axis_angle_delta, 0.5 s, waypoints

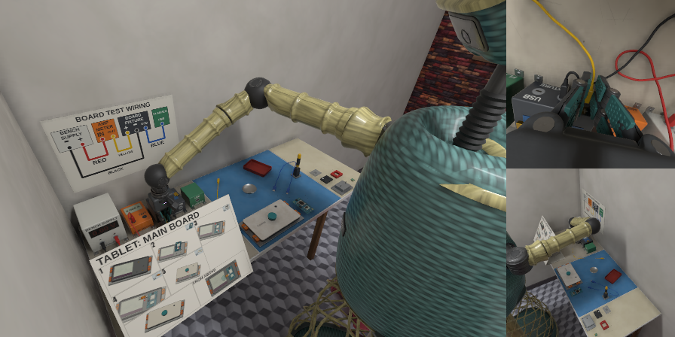R 824 -151 44, 6 -4 -100, 59 81 0, 11. Base. Camera 327 486 853, 18 -79 -59, -97 -25 4

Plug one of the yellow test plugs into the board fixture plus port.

position: 1.1 -0.8 0.0; rotation: -0.51 -0.84 -0.20 0.7; gripper: 0.0
base: 0.0 0.0 0.0
